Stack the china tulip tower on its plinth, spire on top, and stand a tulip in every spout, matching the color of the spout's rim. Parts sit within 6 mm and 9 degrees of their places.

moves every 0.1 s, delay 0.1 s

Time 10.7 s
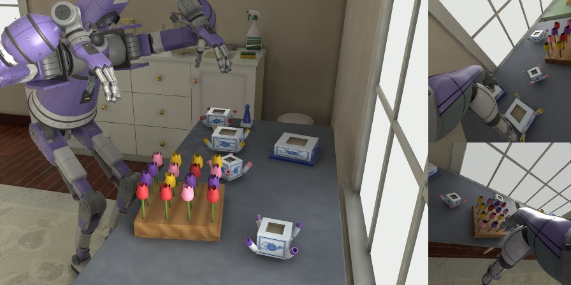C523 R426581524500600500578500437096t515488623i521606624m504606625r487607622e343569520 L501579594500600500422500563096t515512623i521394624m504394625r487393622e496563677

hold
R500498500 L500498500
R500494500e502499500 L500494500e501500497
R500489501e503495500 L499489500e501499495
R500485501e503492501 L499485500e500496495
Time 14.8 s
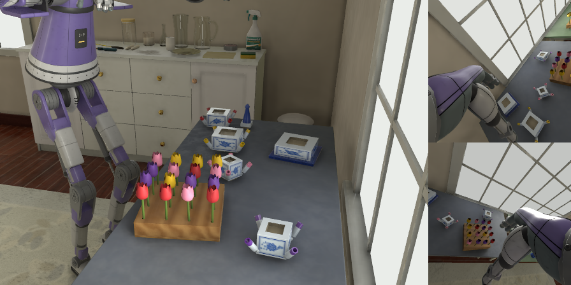C523 R426523522501600500578499437096t515488623i521606624m504606625r487607622e345516526 L501521593500600500422500563096t515512623i521394624m504394625r487393622e486518668

B523484505
B527480506
R501500499 B532477508
B536475509
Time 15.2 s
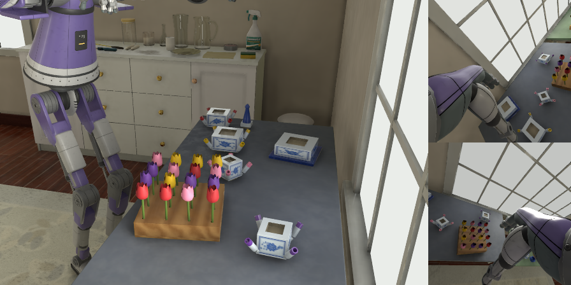C523 R432523511501600500579499439096t515488623i521606624m504606625r487607622e349516515 L506521583500600500421500562096t515512623i521394624m504394625r487393622e489518659

B541472509
B544469510
B547467511
B550465512
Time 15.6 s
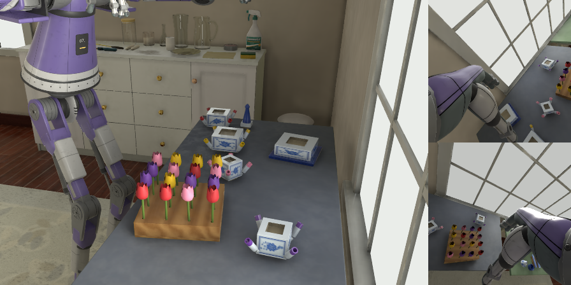C523 R442523492501600500581499441096t515488623i521606624m504606625r487607622e359516494 L514521566500600500420500559096t515512623i521394624m504394625r487393622e494518643

B552464512
B553463512
B555462512
B556461513
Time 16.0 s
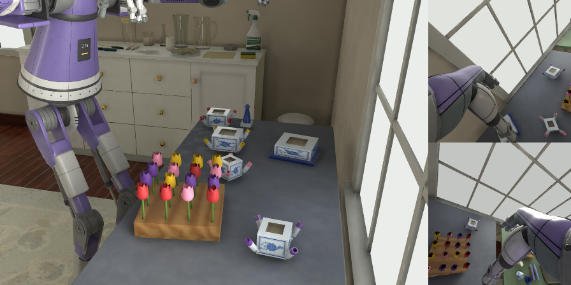C523 R455523469501600500583499444096t515488623i521606624m504606625r487607622e372516468 L524521545500600500417500556096t515512623i521394624m504394625r487393622e502518622

B556461513
B556461513
B554463512
B553463512
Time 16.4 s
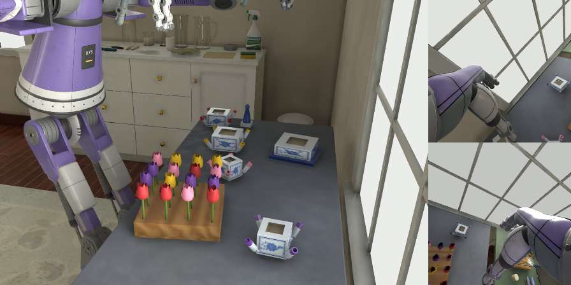C523 R471523444501600500585500447096t515488623i521606624m504606625r487607622e387516441 L537521523500600500415500553096t515512623i521394624m504394625r487393622e511518599

B549465512
B547467511
B544469510
B541472509
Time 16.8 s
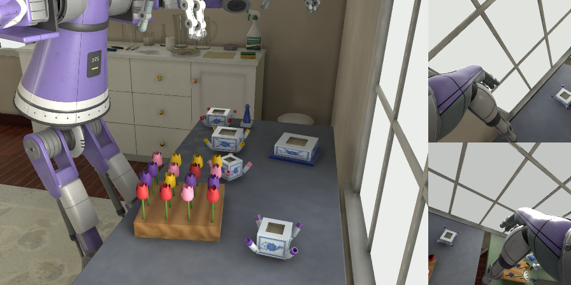C523 R485523422501600500587500450096t515488623i521606624m504606625r487607622e402516416 L548521504500600500414500550096t515512623i521394624m504394625r487393622e520518578

B537474509
B533477508
B527481506
B523484505
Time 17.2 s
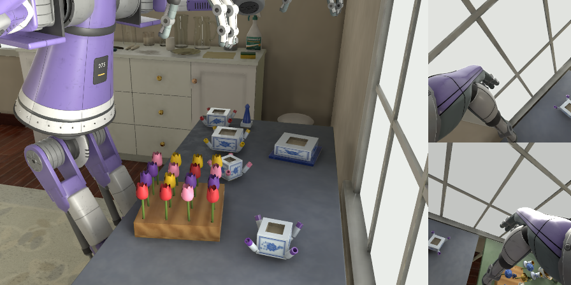C523 R496523407501600500588500452096t515488623i521606624m504606625r487607622e414516398 L557521490500600500412500548096t515512623i521394624m504394625r487393622e528518563

B517488504
B512491503
B507495502
hold
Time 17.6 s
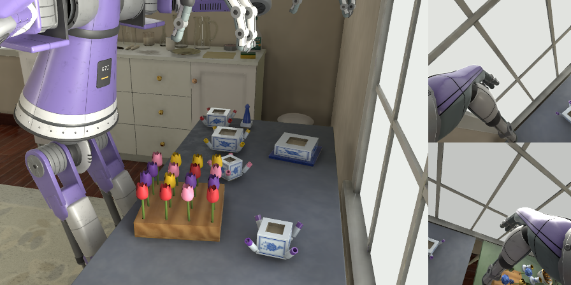C523 R501523401501600500588500453096t515488623i521606624m504606625r487607622e419516389 L561521484500600500412500547096t515512623i521394624m504394625r487393622e532518556

hold
hold
hold
hold
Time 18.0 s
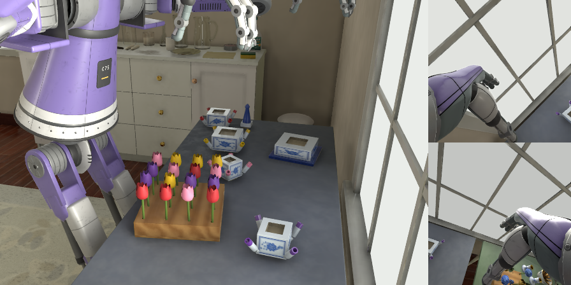C523 R501523401501600500588499453096t515488623i521606624m504606625r487607622e420516389 L561521485500600500412500547096t515512623i521394624m504394625r487393622e532518556

hold
Lr500501500
Li501500500m501500500r500518501
Li502500500r501548490
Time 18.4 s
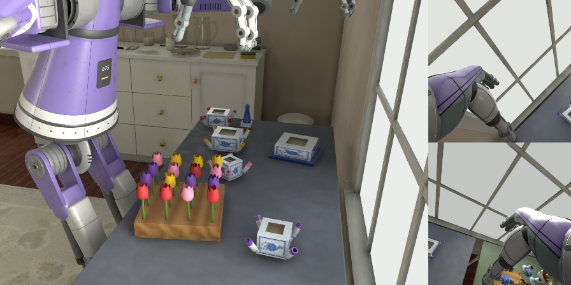C523 R501523401501600500588499453096t515488623i521606624m504606625r487607622e420516389 L561521485500600500412500547096t515512623i521394624m504394625r488394622e532518556

Li502500500m502500500r502563461
Lr502544449
Lr502517457
Lr501503483
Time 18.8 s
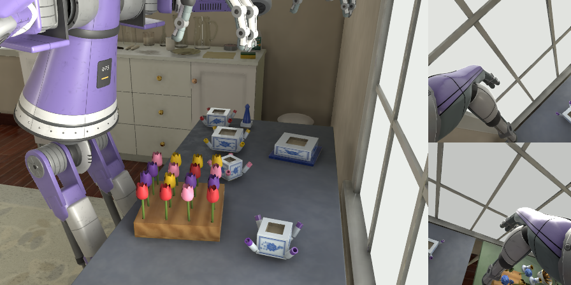C523 R501523401501600500588499453096t515488623i521606624m504606625r487607622e420516389 L561521484500600500412500547096t515512623i523394624m506394625r489459579e532518555

Lr500501493
L500501501t500498501i501505501m500502500r500500497
L499505507500497500500t500493501i501511501m500508500e499500509
L498511514499494501500t500489501i500514501m500512500e498498520
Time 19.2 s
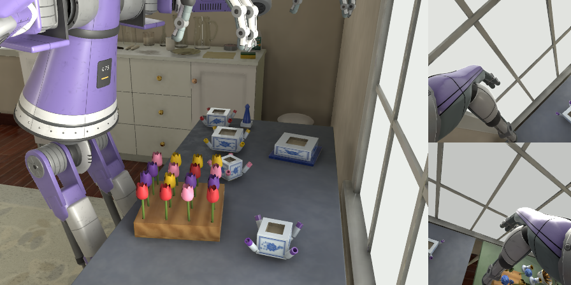C523 R501523401501600500588499453096t515488623i521606624m504606625r487607622e420516389 L561521485500600500412500547096t515511623i524398625m506395625r490460567e532518556

L497518524499491502500t500487501i500512500m500512500e495497534
L496525532499488503500t500488500i500511500m500512500e493504538
L495529538499486503500t500488500i500511500m500512500e491512538
L495533541499484504500t500488500i500512500m500512500e488516538
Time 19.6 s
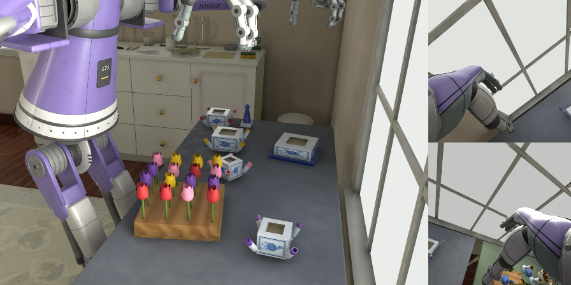C523 R501523401501600500588499453096t515488623i521606624m504606625r487607622e420515389 L559530496497600498406498533068t515496625i524414626m506411625r490460566e530518568

L495533543499483504500t500488500i500512500m500512500
L495533543498482503500t500489500i500505500m500512500
L494535544499482504500t500491500i500505500m500505500
L494533543499483504500t500498500m500505500
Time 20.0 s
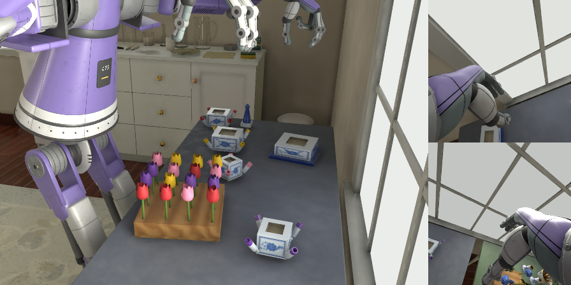C523 R501523401501600500588499453096t515488623i521606624m504606625r487607622e420515389 L557545514493600494401494508041t515482625i524426626m506426625r490460566e524525585

L494534543499483504500t500497500
L495534543499482504500t500496499i500503499m500504499
L495533543499482504500t500499500i500501500m500501500
L494534544499482503500t500499500
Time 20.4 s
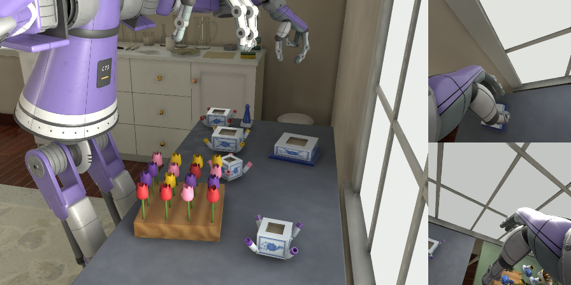C523 R501523401501600500588499453096t515488623i521606624m504606625r487607622e420515389 L555559532489599490402488482033t515477624i524430625m506430625r490460566e513527601

L494534544498483503500t500501500i500499500
L494533542498483503500
L494533543499483504500
L493533542499483504500
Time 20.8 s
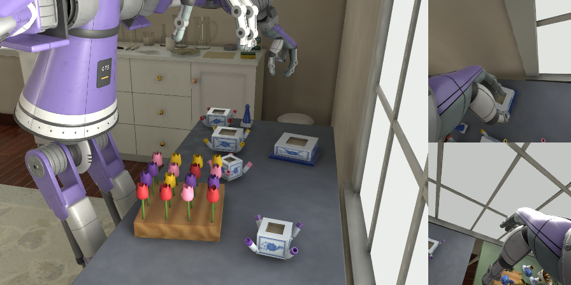C523 R501523401501600500588499453096t515488623i521606624m504606625r487607622e420515389 L552574551488598485411482458034t515478624i524429625m506429625r490460566e501521614

L490533541499483503500
L486534541499483503500
L481534539499483503500
L477534537499483503500
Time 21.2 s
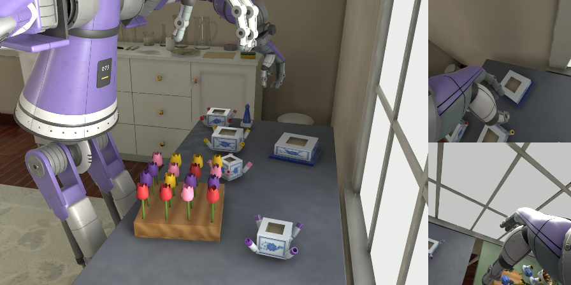C523 R501523401501600500588499453096t515488623i521606624m504606625r487607622e420515389 L548588568487597480425477438034t515478624i524429625m506429625r490460566e491514620

L473533535498483504500
L471532533498483504500
L471532533499482503500
L470533534499482503500e493496502
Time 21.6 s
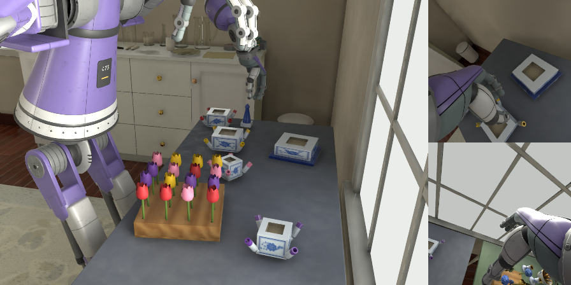C523 R501523401501600500588499453096t515488623i521606624m504606625r487607622e420515389 L536602583488596474444472422034t515478624i524429625m506429625r490460566e486507622

L470533534499483504500e494499502
L471533532499484504500
L474533529499485503500
L479533524499487502500
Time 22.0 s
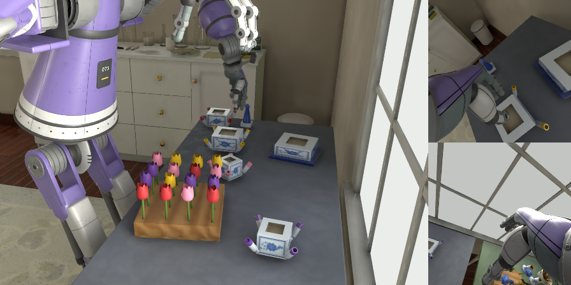C523 R501523401501600500588499453096t515488623i521606624m504606625r487607622e420516388 L524616597490595469467468411034t515478624i524429625m506429625r490460566e484506622

L487529515500492501500
L494521507500497501500
L498511502
L499504500
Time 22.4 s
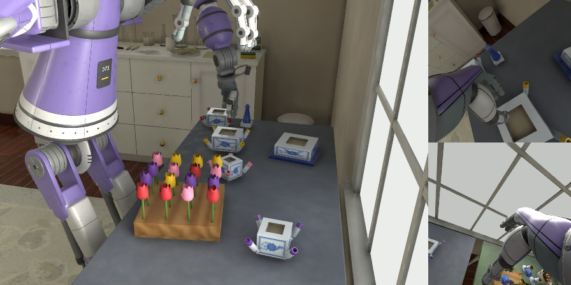C523 R501523401501600500588499453096t515488623i521606624m504606625r487607622e420516388 L519627603492594467477466409034t515478624i524429625m506429625r490460566e486511622

hold
L500500500
hold
L501506498
L501512495
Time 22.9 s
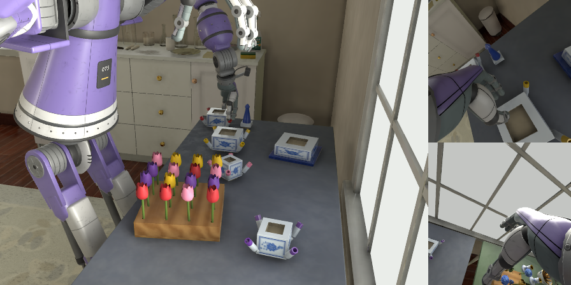C523 R501523401501600500588499453096t515488623i521606624m504606625r487607622e420516388 L519628603492594468477467409034t515478624i524429625m506429625r490460566e487511622

L501518496
L500522498501499500500
L500521500
L500517500
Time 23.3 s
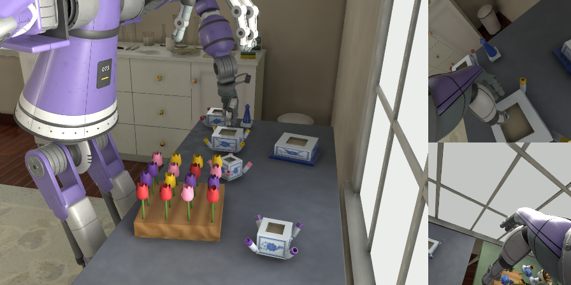C523 R501523401501600500588499453096t515488623i521606624m504606625r487607622e420516388 L519635601492594468477467408034t515478624i524429625m506429625r490460566e490517621

L500509500
L500504500
hold
Lt500498500i500501500m500502500
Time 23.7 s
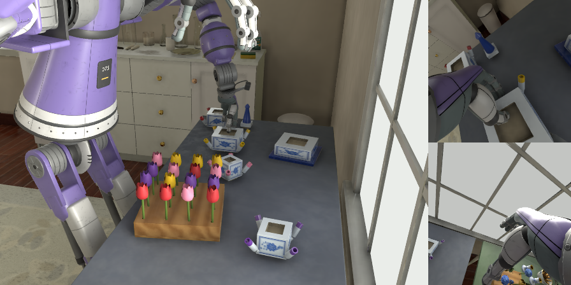C523 R501523401501600500588499453096t515488623i521606624m504606625r487607622e420516388 L520639601492594468477467408034t515478624i524429625m506429625r490460566e492521619

Lt500496500i500504500m500505500
Lt500496500
Lt500496500i500504500m500505500
Lt500496500i500504500m500505500
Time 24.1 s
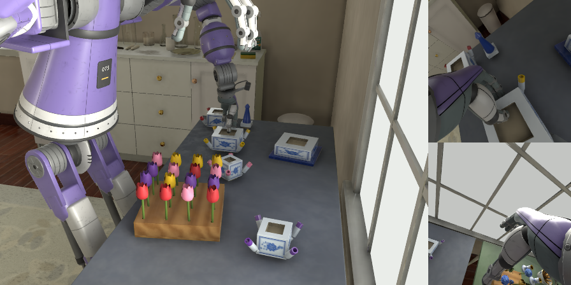C523 R501523401501600500588499453096t515488623i521606624m504606625r487607622e420516388 L519639601492594468477467408027t515475624i524432625m506434625r490460566e492521619

Lt500496500i500504500m500505500
L500500500t500495500i500504500m500505500
Lt500495500i500504500m500500499
Lt500494500i500504500
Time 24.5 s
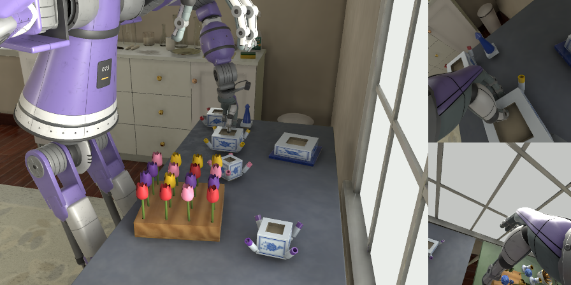C523 R501523401501600500588499453096t515488623i521606624m504606625r487607622e420516388 L520639601492594468477467408022t515473625i524436625m506437626r490460566e492521620

Lt500498499i499500500m500502499
Lt501486496i499505498m500508498r500500499
Lt502474491i498511496m500513495r500500497
Lt504465485i498516494m499517492
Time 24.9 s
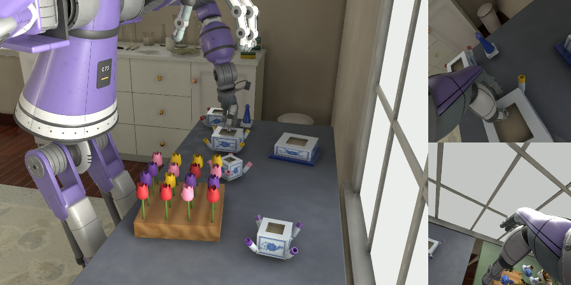C523 R501523401501600500588499453096t515488623i521606624m504606625r487607622e420516388 L519639601492594468477467408019t515472625i523438625m506438625r490460566e492521620

Lr500500497
Lr500500497
hold
Lr500500497
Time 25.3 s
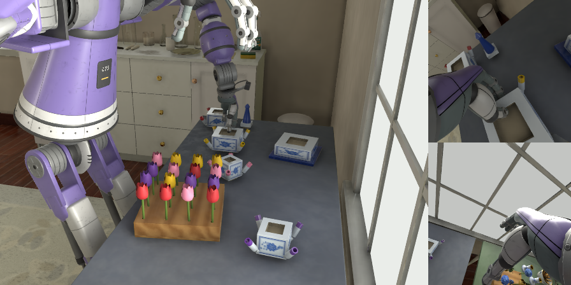C523 R501523401501600500588499453096t515488623i521606624m504606625r487607622e420516388 L520639601492595468477467408017t515470624i524439625m506439625r490460562e492521620

Lm500517492
Lr500499497
hold
hold
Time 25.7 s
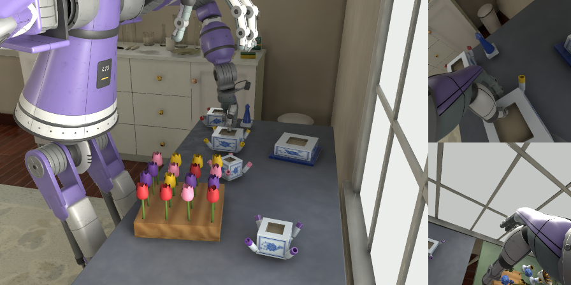C523 R501523401501600500588499453096t515488623i521606624m504606625r487607622e420516388 L519639601492595469477468408017t516470624i524439625m507438625r490459559e492521620

L500498500t503467486r500499498
L500494500
L500485500
L500476500
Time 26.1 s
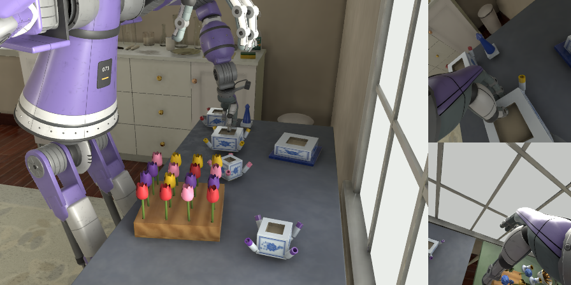C523 R501523401501600500588499453096t515488623i521606624m504606625r487607622e420516388 L519638601492595469477468408017t516470624i524439625m508438625r490458556e491520620

L500472500
L500477500
L500486501
L500495500
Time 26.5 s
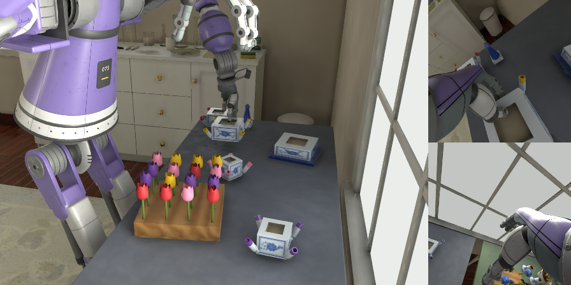C523 R501523401501600500588499453096t515488623i521606624m504606625r487607622e420516389 L520628601492595469477468408017t516470624i524439625m508438625r490458556e488513621

Lm497518491r500499500
hold
L500497500
L502490500499501500500
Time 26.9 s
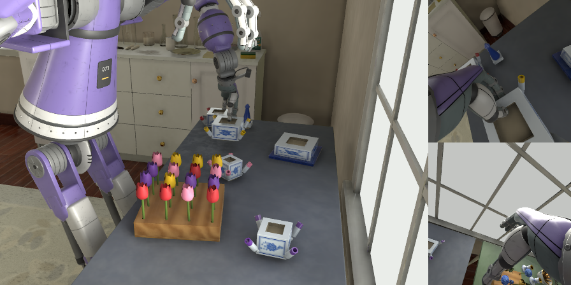C523 R501523401501600500588499453096t515488623i521606624m504606625r487607622e420516389 L520628601492595469477468408016t516470624i524439625m506438625r490457556e487512621

L506482499499502500500
L517474497499503500500
L530471494499503501500
L543480492499504501500
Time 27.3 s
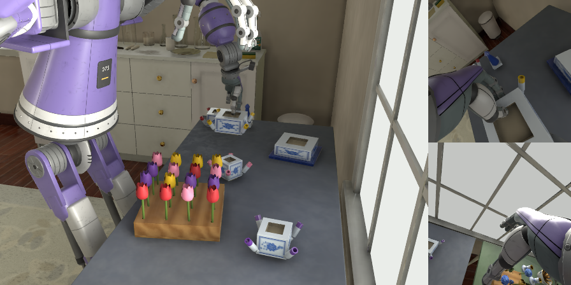C523 R501523401501600500588499453096t515488623i521606624m504606625r487607622e420516389 L525620600491595469474468409016t516470624i524439625m506438625r490457556e486509622

L552492490498504500500
L557499489498504500500
L558500489499504500500
L557500489499504500500
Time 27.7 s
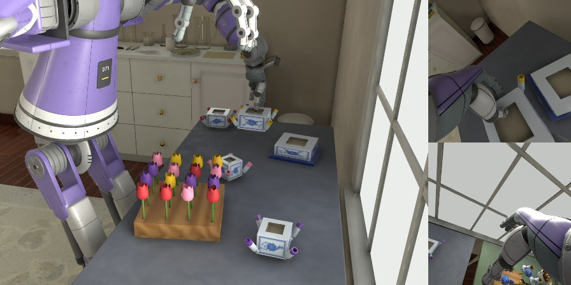C523 R501523401501600500588499453096t515488623i521606624m504606625r487607622e420516388 L547617596488594469469467411016t516470624i524439625m506438625r490457556e491516620

L556499490499504499500
L556499490499504499500e528529476
L552500491500503499500e529525472
L544504492500503499500
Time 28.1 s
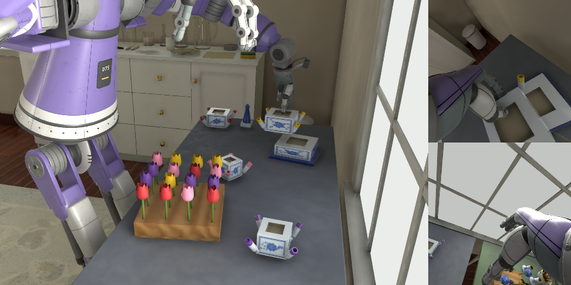C523 R501523401501600500588499453096t515488623i521606624m504606625r487607622e420516389 L570618591486594469464466413016t516470624i524439625m506439625r490457556e502530612

L532510494
L519515497500501500500
L509515499
L502510501
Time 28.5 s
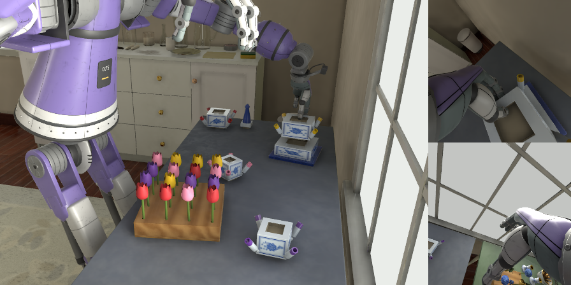C523 R501523401501600500588499453096t515488623i521606624m504606625r487607622e420516389 L582623589486594469462466414016t516470624i524439625m506439625r490457556e511538600

L500503501
hold
L500498500499500500500
hold
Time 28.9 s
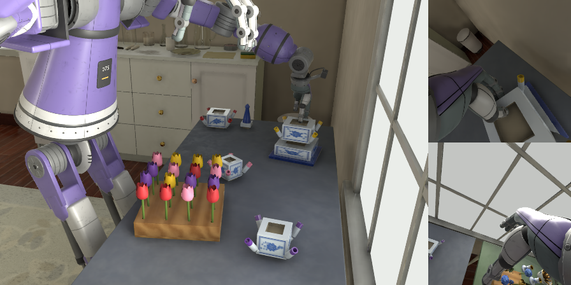C523 R501523401501600500588499453096t515488623i521606624m504606625r487607622e420516389 L582625589486594470462467414016t516470624i524439625m506439625r490457556e512540598

L500498500498500500500
L500500501497502499500
L500503502495504498500
L499504502495504498500
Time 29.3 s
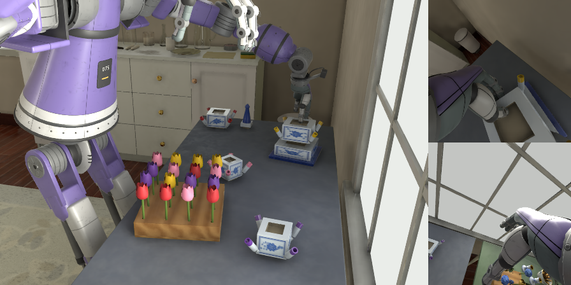C523 R501523401501600500588499453096t515488623i521606624m504606625r487607622e420516389 L583626589487594468460465415016t516470624i524439625m506439625r490457556e511540599

L499503502496502498500t502468487m499518491
L499501502
L499500503
L500499501500500501500
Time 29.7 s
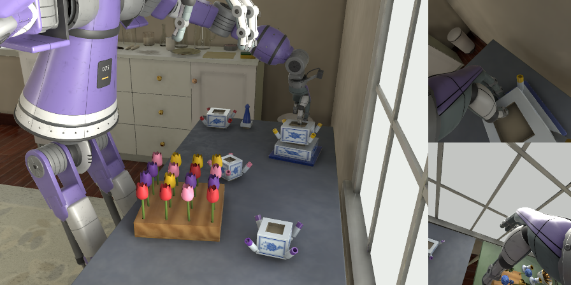C523 R501523401501600500588499453096t515488623i521606624m504606625r487607622e420516389 L582628590488593464457463418016t516470624i523439625m503439625r490457556e510541600

L500499499503500502500
L501500497504500502500
L501501497504500502500
L500502497502500502500
